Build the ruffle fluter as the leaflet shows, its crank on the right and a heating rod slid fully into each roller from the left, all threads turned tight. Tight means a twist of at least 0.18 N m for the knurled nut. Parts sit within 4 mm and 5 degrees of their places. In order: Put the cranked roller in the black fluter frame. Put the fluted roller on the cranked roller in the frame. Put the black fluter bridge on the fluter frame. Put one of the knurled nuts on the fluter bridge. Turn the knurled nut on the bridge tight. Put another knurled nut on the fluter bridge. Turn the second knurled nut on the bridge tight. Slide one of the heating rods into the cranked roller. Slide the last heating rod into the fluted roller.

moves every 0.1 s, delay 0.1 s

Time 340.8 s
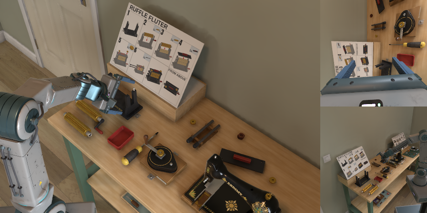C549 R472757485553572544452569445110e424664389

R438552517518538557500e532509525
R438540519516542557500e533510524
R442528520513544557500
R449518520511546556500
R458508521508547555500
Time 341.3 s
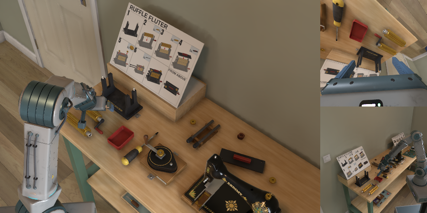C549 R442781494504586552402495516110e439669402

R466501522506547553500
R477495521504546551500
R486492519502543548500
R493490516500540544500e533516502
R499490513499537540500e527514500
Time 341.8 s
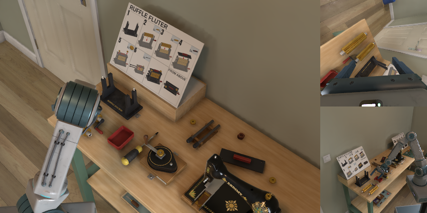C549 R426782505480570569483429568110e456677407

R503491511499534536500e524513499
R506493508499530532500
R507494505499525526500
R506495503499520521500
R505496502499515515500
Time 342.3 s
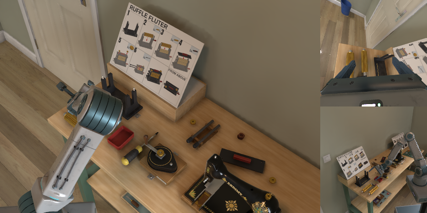C549 R428778510483560579563445555110e468683407

R504498502499509510500
R502499501500504505500
hold
hold
hold
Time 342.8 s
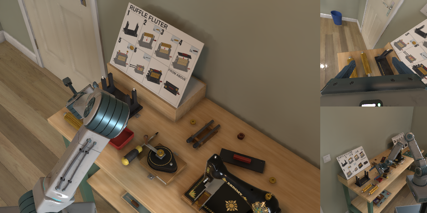C549 R429777510486558580579457544110e471685407

R500503501498500500460
R500508503496499500460
R500516506491497500460
R500523507487496500483
R499528509484496500500
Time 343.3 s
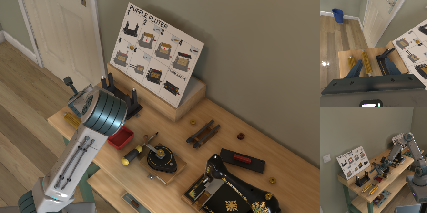C549 R429780512485563576578460548068e469685409

R499531510482495500500
R500532510481495500500
R501531510480495500500
R501531510480495500500
R501530510481495499500e468518539
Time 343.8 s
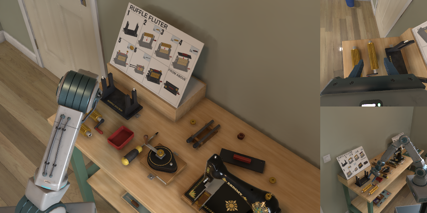C549 R429796517478583552573479565060e448684427

R502528507483495499500e480522534
R502523505486496500500
R501516504490498500500
R501510503494499499500
hold
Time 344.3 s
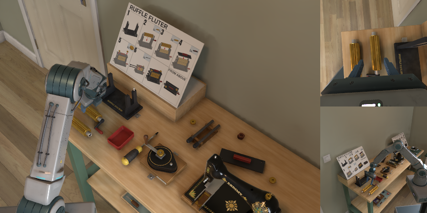C549 R430808521475593526568498573060e437693442

R500501500499500500500
hold
hold
hold
R500500500
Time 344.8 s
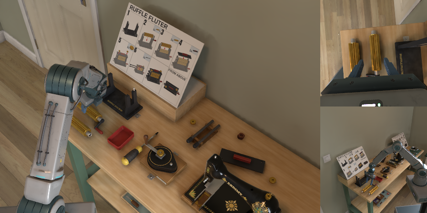C549 R430809521475594523568500574060e437694444

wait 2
R498508507
R496515513
R495520512
R495519507
R495518504
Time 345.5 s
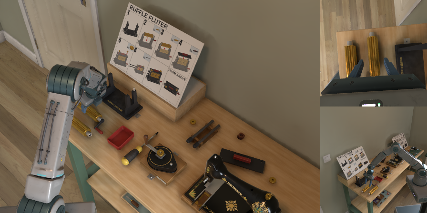C549 R429815525475594523567500574060e436699448

R495519504
R496517504
R497514503
R498510503
R498507502
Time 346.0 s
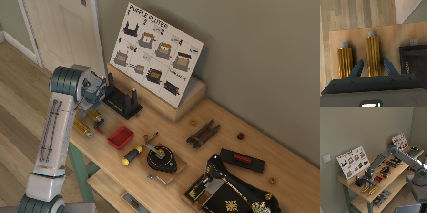C549 R426823527475594523567500574060e436705453

hold
hold
R500500499500500500460
R501500500499500500460
R501500500500500500460
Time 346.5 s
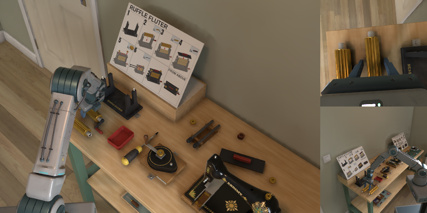C549 R426825527475594523567500574058e436706454

R500500500500500500490
R500500500500500500490
R500500500500500500490
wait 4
R500497500
R500493500
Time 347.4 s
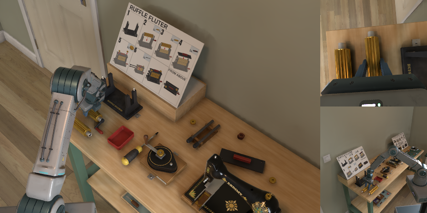C549 R426825527475594523567500574037e436706454

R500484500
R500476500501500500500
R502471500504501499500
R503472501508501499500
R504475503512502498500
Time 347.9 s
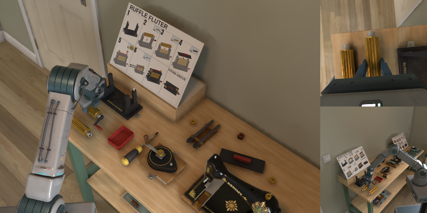C549 R426818528476594525568498573036e435701450

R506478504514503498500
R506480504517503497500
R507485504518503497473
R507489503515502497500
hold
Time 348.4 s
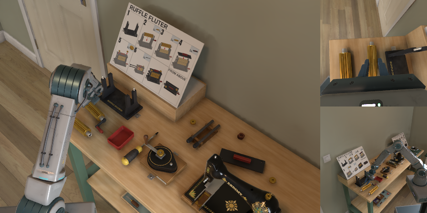C549 R429807529482585550570476567012e442693441

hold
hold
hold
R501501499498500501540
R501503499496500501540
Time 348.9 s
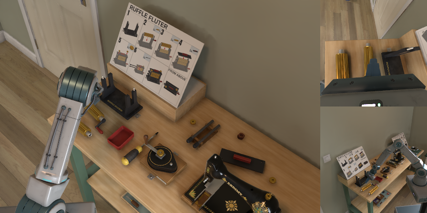C549 R430806530484582555570471565000e447693439

R501506498493501502540
R501509496489501503526
R502511495485502504500
R503512494484502504500
R503511494485502503500
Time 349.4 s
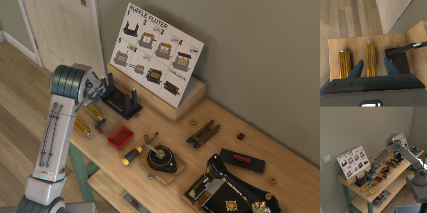C549 R431809528480589542573484567060e439694443

R503509495488502502500
R502505497492501502500
R501503498496500501500
R501502499498500500500
hold
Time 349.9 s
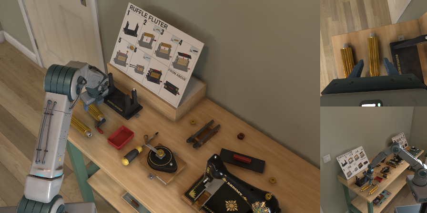C549 R432813526477594526575500567060e434698448

hold
hold
hold
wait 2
R498509502
R496518504500501500500
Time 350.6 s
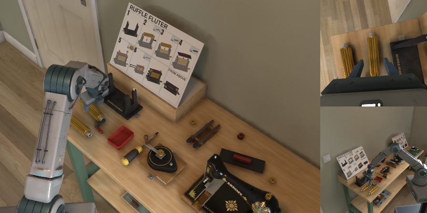C549 R432813526478594526575500567060e434698448

R495521505
R496518505
R497515504
R498513503
R498509502
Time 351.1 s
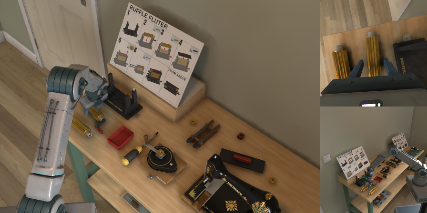C549 R430823529478594526575500566060e434704453

R499505501
hold
R500501500
R500500500500500500460
R500500500500500500460
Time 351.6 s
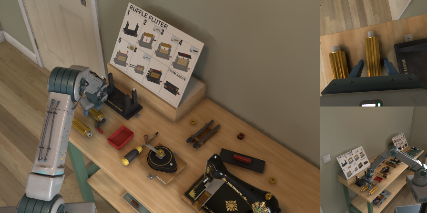C549 R429825529478594526575500566057e434706454

R500500500500500500460
R500500500500500500490
R500500500500500500490
R500500500500500500490
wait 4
R500496500
R500492500
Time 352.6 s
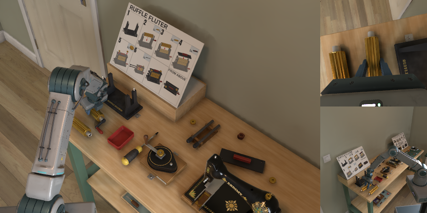C549 R429825529477594525575501566037e434707454

R501483500
R501475500501500500500
R502465501505500499500
R502461501508501498500
R504457502512502498500
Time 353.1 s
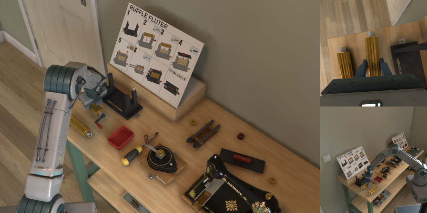C549 R429814530478593529575497566037e433701450

R506458503514502497500
R508461504517502496500
R507466504518502496500
R508472503519503496500
R509477503519503495500
